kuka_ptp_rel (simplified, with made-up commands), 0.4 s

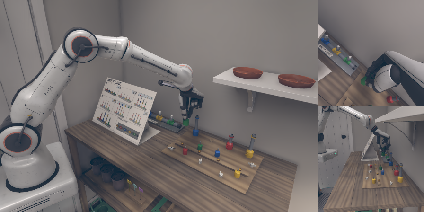R joints 10 33 83 26 43 -72, 782 -30 153, 3 0 -100, 90 44 3, 5, tips 22 52 176, 34 77 178, 9 79 178, -14 61 79, -31 60 72. Torso joints 488. Base. Camera 110 -727 639, 52 74 -41, 82 -57 2

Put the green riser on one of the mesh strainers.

PTP_REL {A1 -5.08, A2 4.48, A3 -8.46, A4 -1.09, A5 10.89, A6 -10.81}
GRIP(0.0)
